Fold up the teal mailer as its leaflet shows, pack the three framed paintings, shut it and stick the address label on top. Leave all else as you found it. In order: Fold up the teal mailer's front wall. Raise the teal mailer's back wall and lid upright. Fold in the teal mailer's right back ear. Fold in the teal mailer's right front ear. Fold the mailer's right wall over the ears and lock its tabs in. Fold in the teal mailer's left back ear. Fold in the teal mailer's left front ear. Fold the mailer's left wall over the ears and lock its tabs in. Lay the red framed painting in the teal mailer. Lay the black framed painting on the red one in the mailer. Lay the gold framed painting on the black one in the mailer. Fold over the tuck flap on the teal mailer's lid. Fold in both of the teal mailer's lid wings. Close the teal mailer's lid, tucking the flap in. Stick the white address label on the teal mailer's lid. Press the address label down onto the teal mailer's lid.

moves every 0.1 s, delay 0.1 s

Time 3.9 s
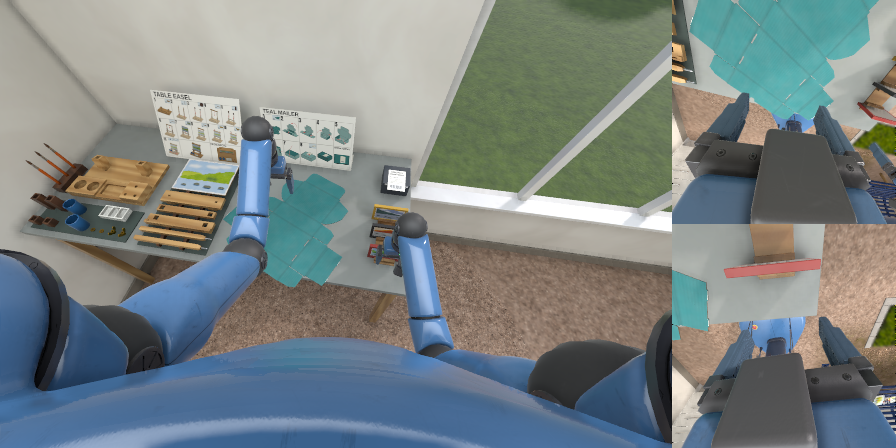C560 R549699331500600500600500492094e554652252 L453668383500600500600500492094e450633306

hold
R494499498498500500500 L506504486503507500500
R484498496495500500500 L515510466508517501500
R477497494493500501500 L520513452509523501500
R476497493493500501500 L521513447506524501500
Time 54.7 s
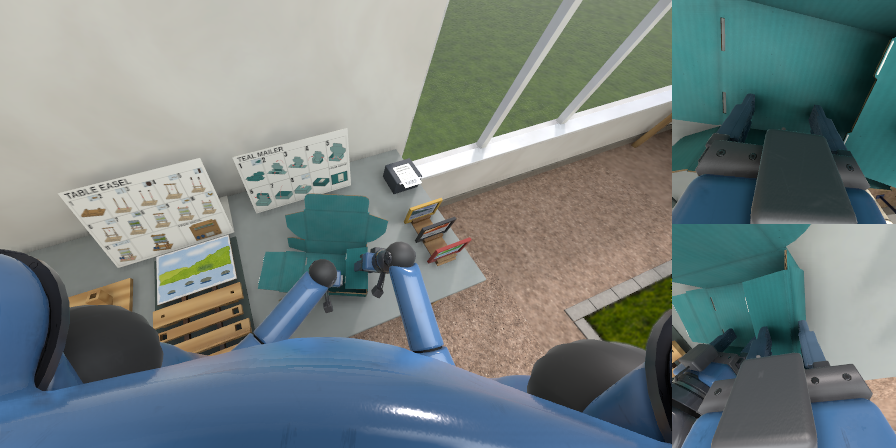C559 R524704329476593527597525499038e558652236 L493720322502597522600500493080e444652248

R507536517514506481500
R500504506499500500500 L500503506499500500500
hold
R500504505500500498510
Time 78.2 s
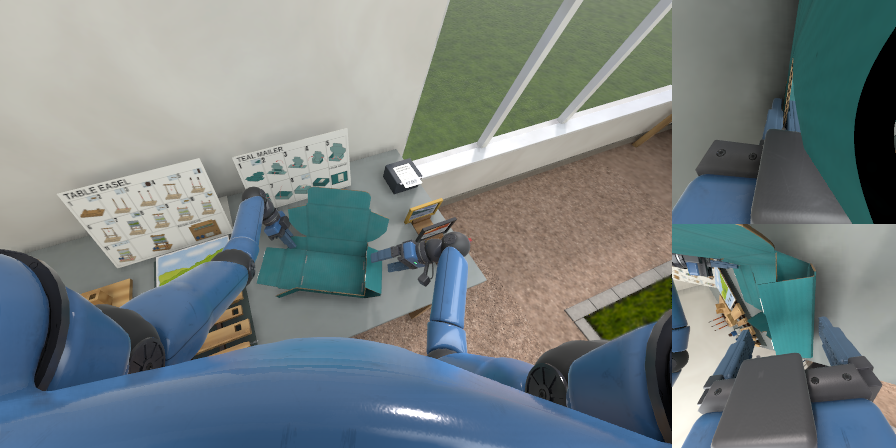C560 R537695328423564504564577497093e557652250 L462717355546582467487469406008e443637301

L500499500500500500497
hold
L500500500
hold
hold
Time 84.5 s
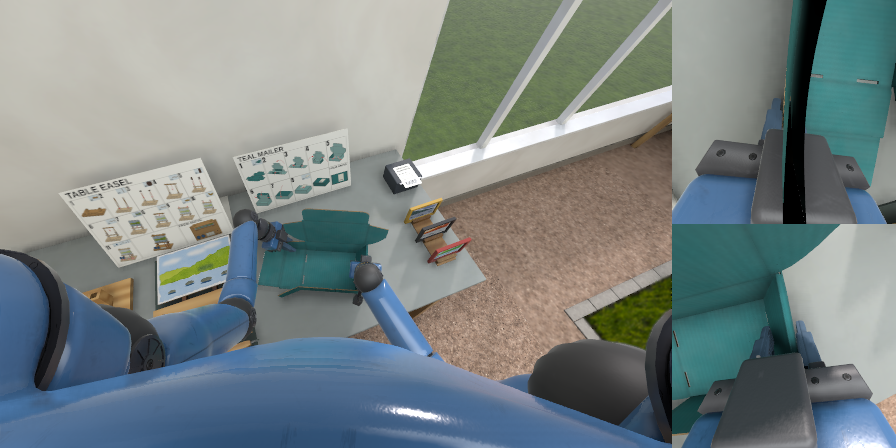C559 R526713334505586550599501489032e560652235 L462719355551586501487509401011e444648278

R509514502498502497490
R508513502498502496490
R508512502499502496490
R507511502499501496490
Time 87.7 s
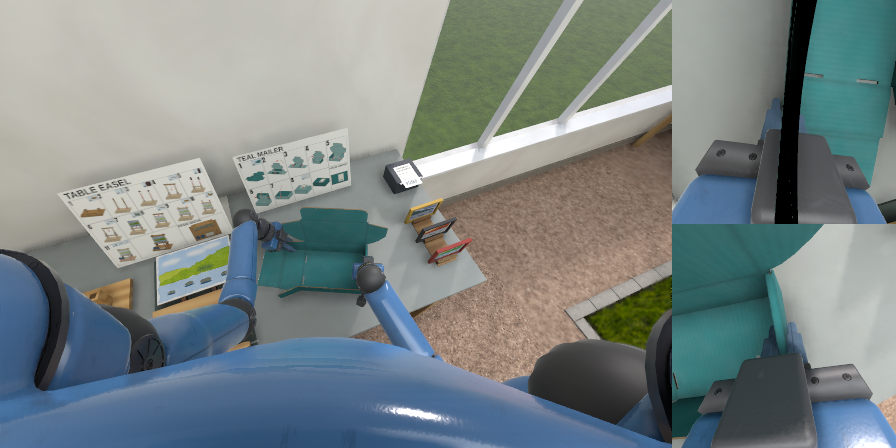C560 R528714333506586550600498491012e560652234 L462719353551586500487508401012e444648277

hold
R502501500499501500510
R502501500499501500503
R503501500499502498500
R505501500499504495500
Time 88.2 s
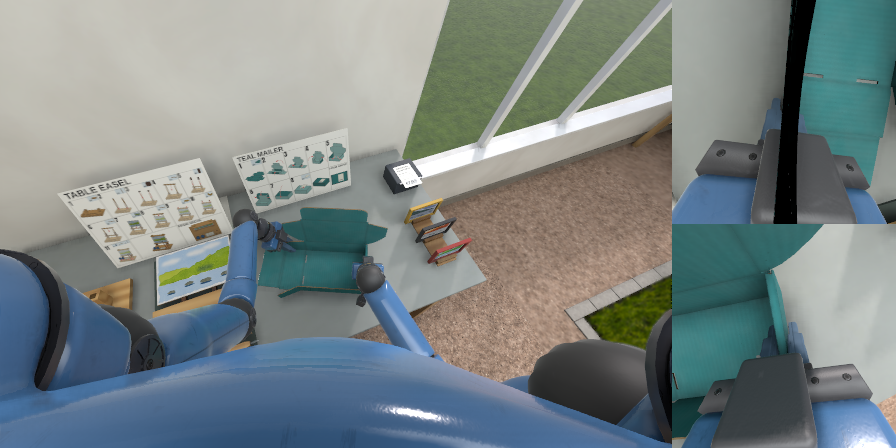C560 R528714333508586550599497490023e560652234 L462719353551586500487508401012e444648277

R504504500499503494500
R503509500
R502511500
R502513500
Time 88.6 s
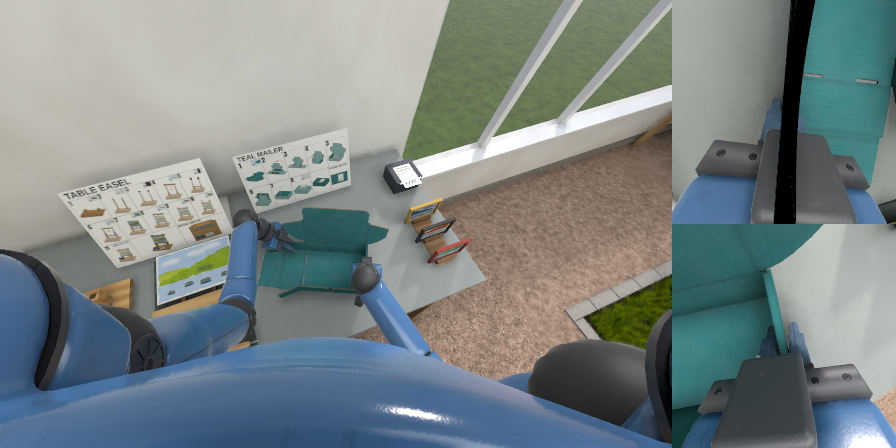C560 R529716333513586549599492488017e559652236 L462719353551586500487508401012e444648277

R502513500
R502513500
R502513500
R502512500500501499500
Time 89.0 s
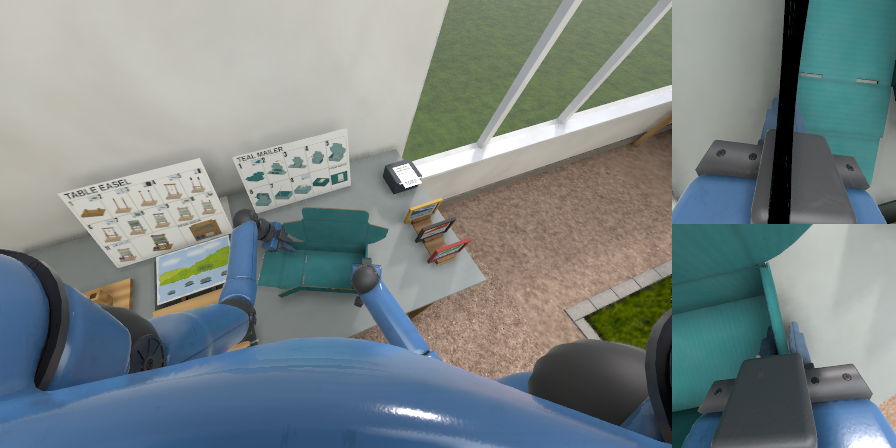C559 R529718334513587548599492488017e559652237 L462719354551586500487508401012e444648278

hold
hold
hold
hold
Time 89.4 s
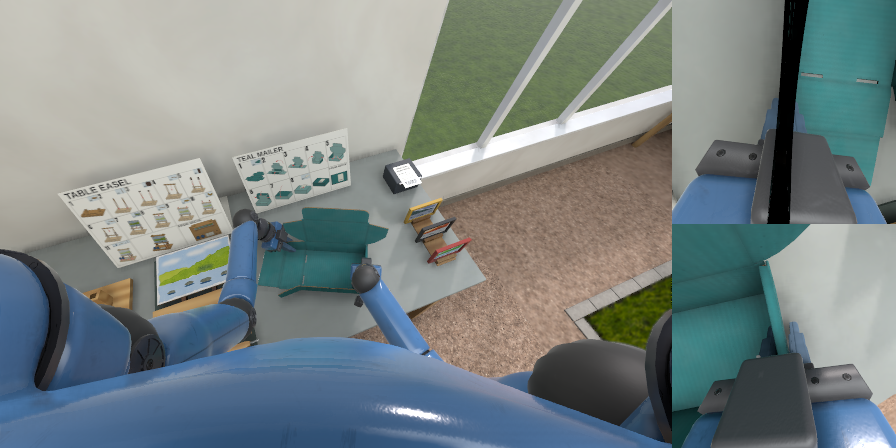C559 R528718334513587547599492488017e558652237 L462719354551586500487508401012e444648278

hold
hold
hold
hold
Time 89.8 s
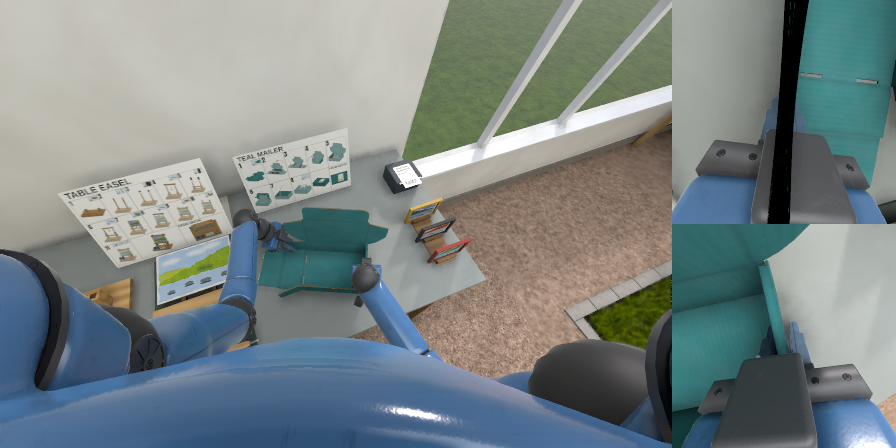C559 R529718333513587547599492488017e558652237 L462719354551586500487508401012e444648278

hold
hold
hold
hold
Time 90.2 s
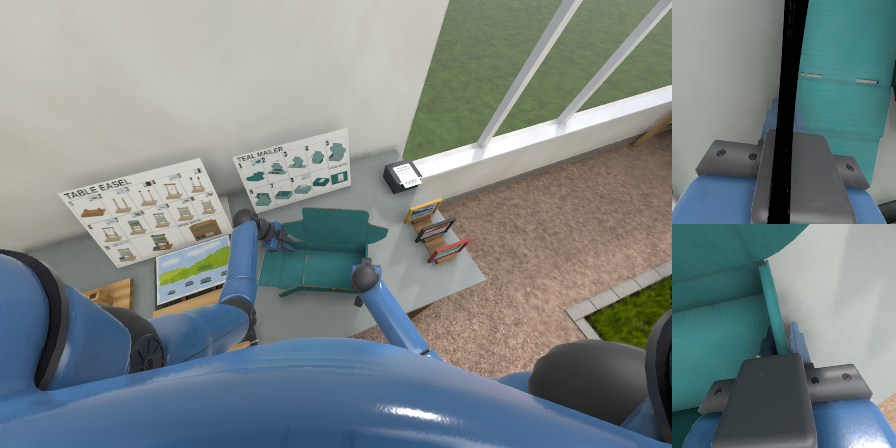C559 R529718333513587547599492488017e558652237 L462719354551586500487508401012e444648278

hold
hold
hold
hold
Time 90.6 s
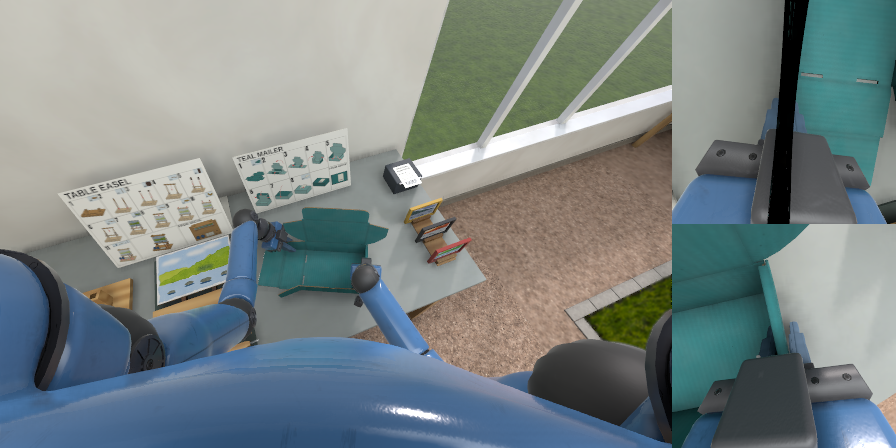C559 R529718333513587547599492488017e558652237 L462719354551586500487508401012e444648278

hold
R502509503504501499505
R503508504506501498500
R503508504507501497500
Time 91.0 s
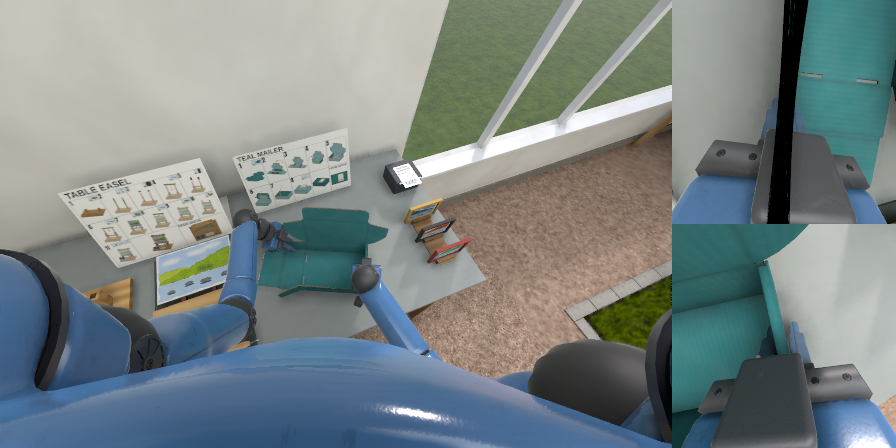C559 R529718334513586549599492487019e559652237 L462719354551586500487508401012e444648278

R504509504507502497500
hold
R504512502503502498500
R504513501
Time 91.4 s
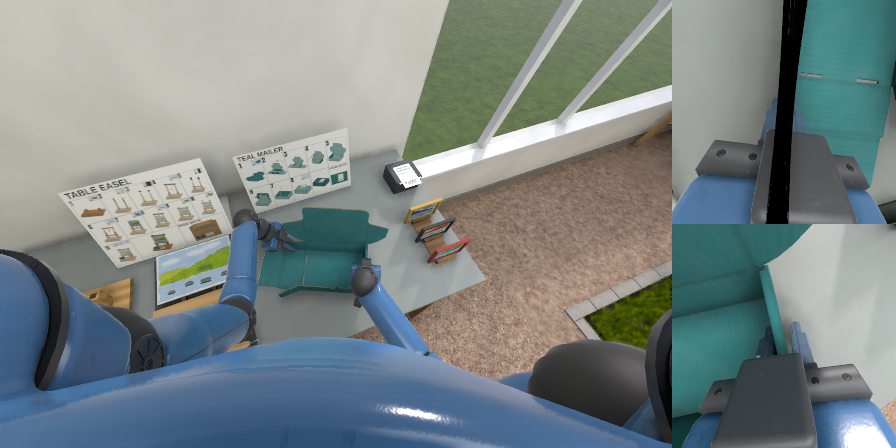C559 R529718335515584552599491486022e559652237 L462719354551586501487508401012e444648278

R504514502
R503514502503501498500
hold
hold
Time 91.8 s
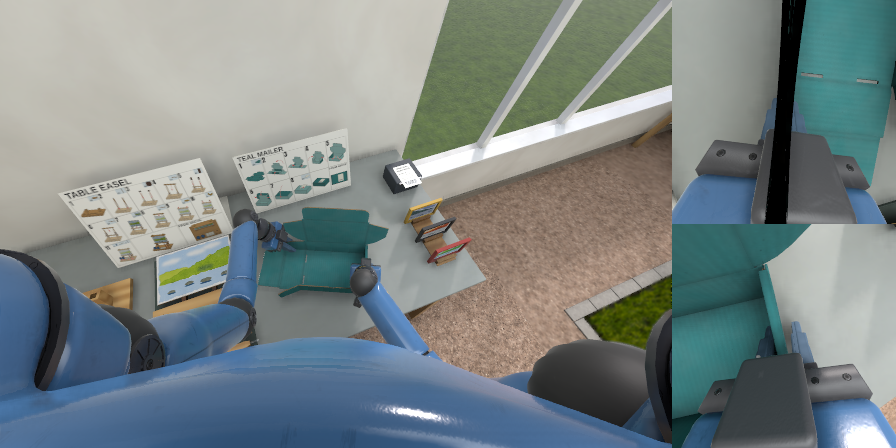C559 R529718335516584552599490486022e559652237 L462719354551586501487509401012e444648278

hold
R502506502503500500509
R501498502502499502500
R499492501501498503500
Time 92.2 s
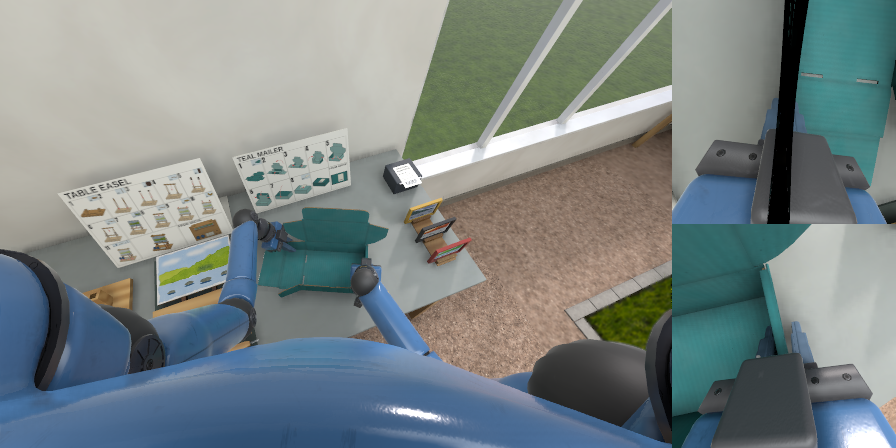C559 R529718334514585551599492487022e559652236 L462719354551586500487508401012e444648278

R497488501500497504500
R497491500500498503500
hold
R499500501500500500500
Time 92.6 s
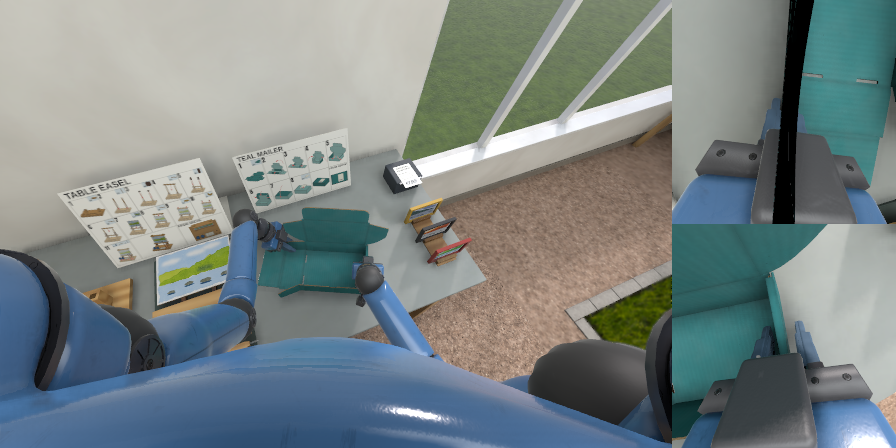C560 R528714334509586551599496490031e560652234 L462719354551586500487508401012e443648277

hold
R500501501
hold
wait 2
R498477500499499502510 L487494501497496500505
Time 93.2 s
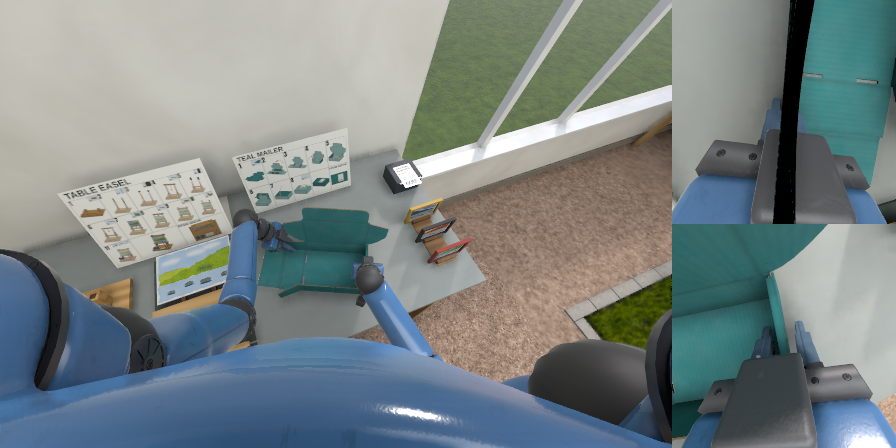C560 R528714334509586551599496490031e560652234 L462719353551586500487508401012e444648277

R495455499497498504538 L475483503492490499488
R489460495492499504500 L473481506486482498500
R482476491486499503500 L478486507481475498500
R472490487479499502500 L489493510479471499500
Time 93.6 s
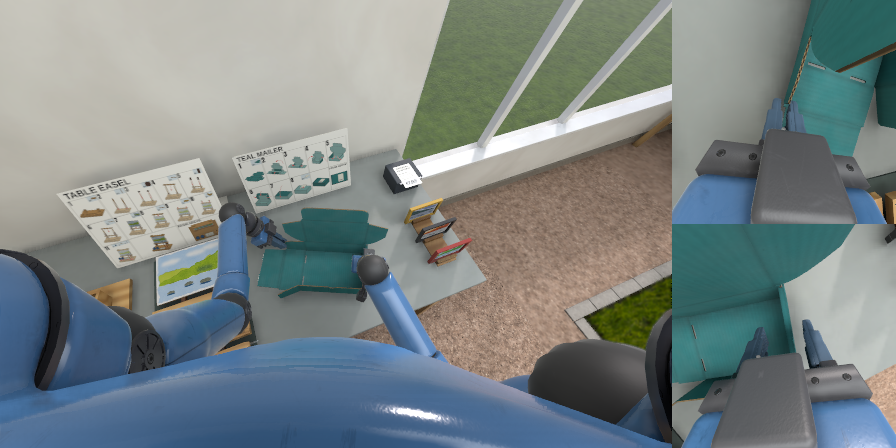C560 R524698331503591541600501492065e558652236 L452712355553585496513488402000e440647282

R467501484475500502500 L500499512479470500500
R473511486479500501500 L505502513480469500500
R482521491486500501500 L507503512480469500500
R491531495493500501500 L510503509480469500500
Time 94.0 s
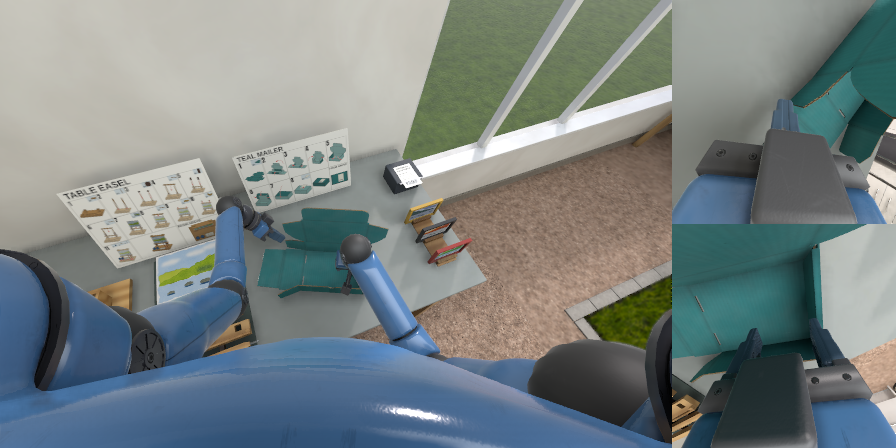C560 R513701325501599514600500492069e552652247 L453712360555583496550463422000e439645286

R497537497 L513505506480469501500
R499535498 L515506504481470502500
R500529499 L516507503482472502500
R500516500 L515507501484477502500
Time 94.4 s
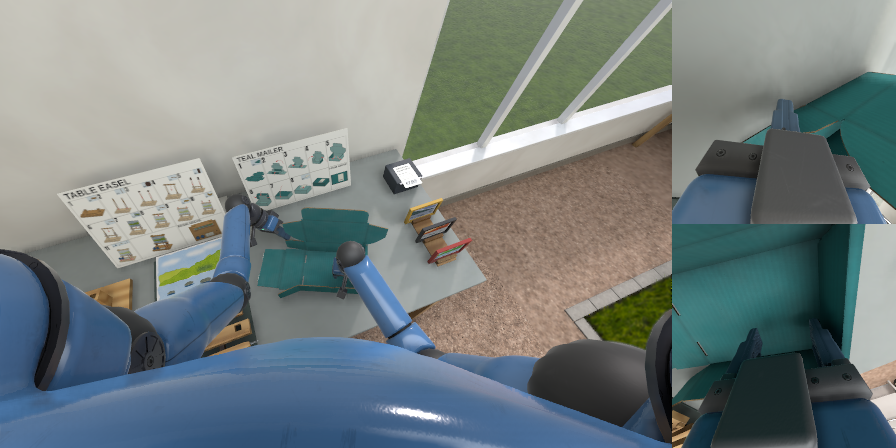C560 R511718325500599510600500492069e551652250 L459715363555584496580446472000e440643290

R500505501 L512505502488482501500
L506503501493489501500
hold
hold
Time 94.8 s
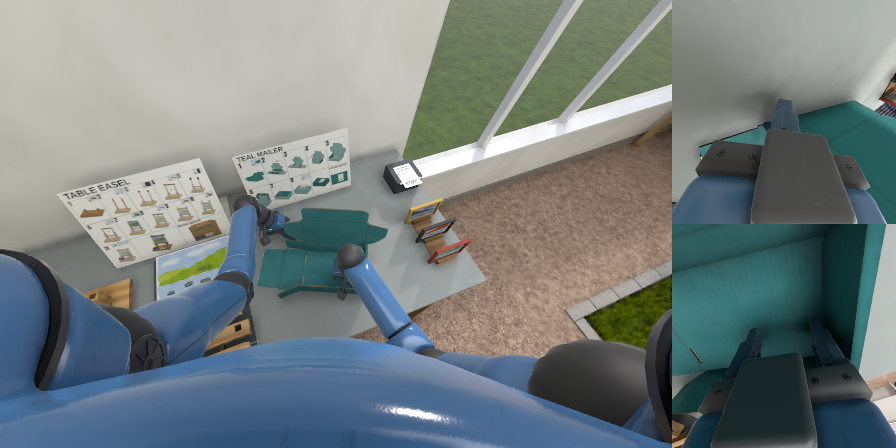C560 R511719325500599510600501492069e551652250 L462717363554584495584446494000e442643290

hold
hold
R500503500
R500507500 L500500498
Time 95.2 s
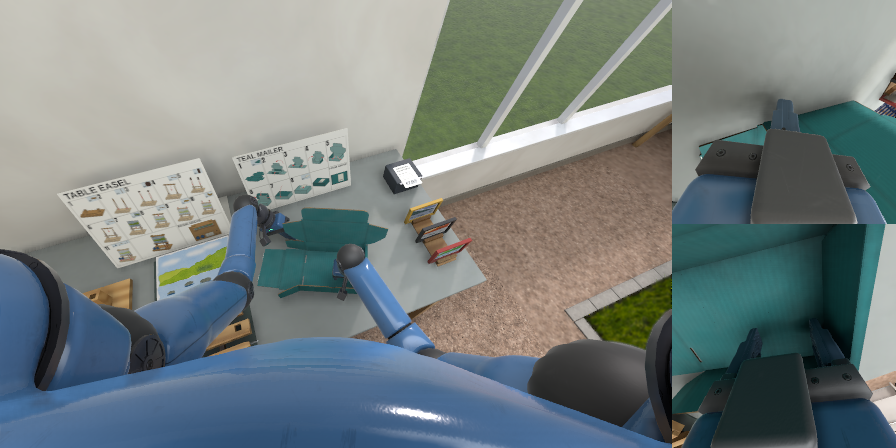C560 R511719325500599511600501492069e551652250 L462717363554584495584446493000e442643290

R500508500 L497500486
R500509500 L493500473501499500500
R500510500 L497500466504499499500
L504500465505500499500
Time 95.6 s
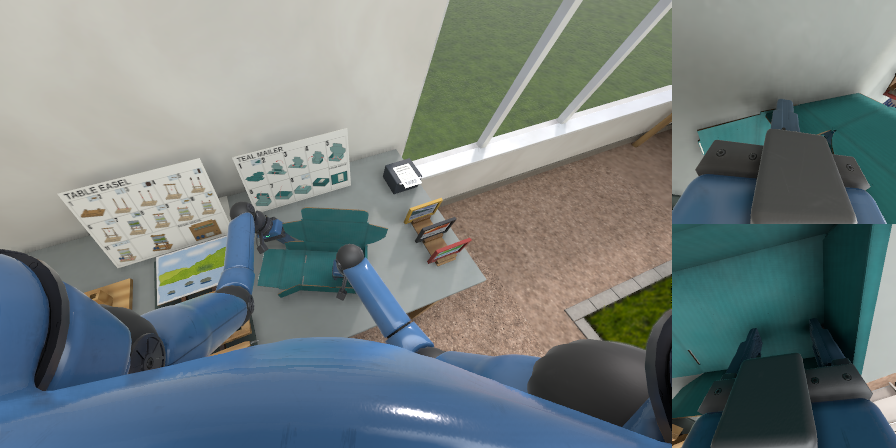C559 R511721326501599511600500492069e550652252 L461716354554584499584446492000e443648279

L514500469506500500500
L523500475507500499500
L531500481509500499500
L534500487510500499500
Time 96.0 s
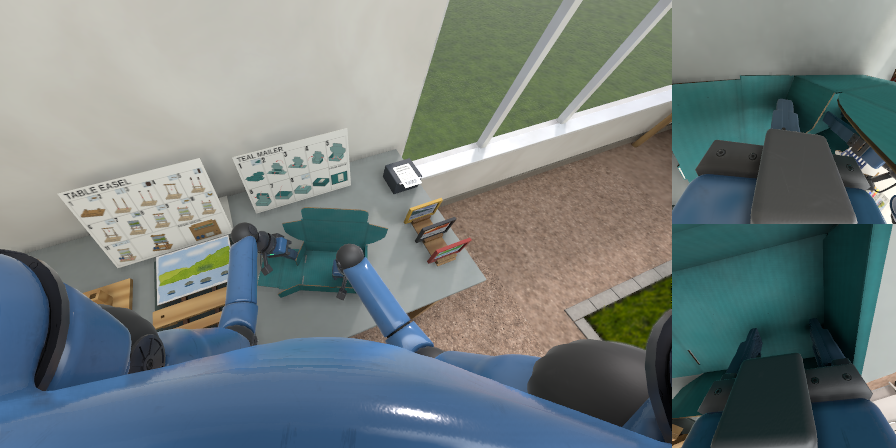C560 R511720326501599510600500492069e550652251 L470716342555583508583446486000e447652259

L532500497509501499500
L529499507507501499500
L527499515506500499500
L524500519506500499500
